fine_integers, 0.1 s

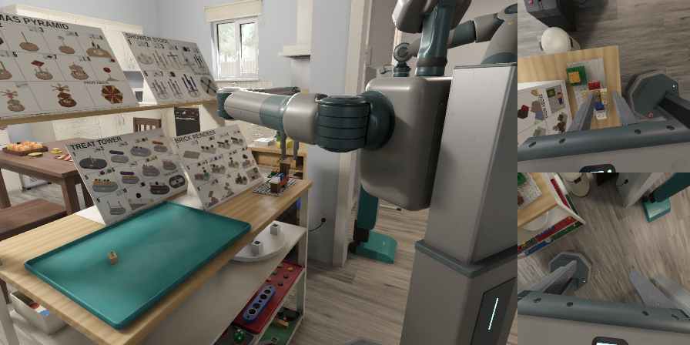R 460 -390 305, 0 0 -100, 0 -100 0, 128. L 636 27 145, 0 0 -100, -79 -61 0, 44. Base. Camera -431 671 458, 87 -40 -30, -42 -91 -1
46034,-38959,30458,-31396,-9,36,12800,63578,2700,14456,-28147,13926,-40,4351,0,0,0

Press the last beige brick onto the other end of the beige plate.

46029,-38981,30458,-31406,-8,17,12800,62512,4342,16685,-28083,14048,-27,4351,-6,7,4
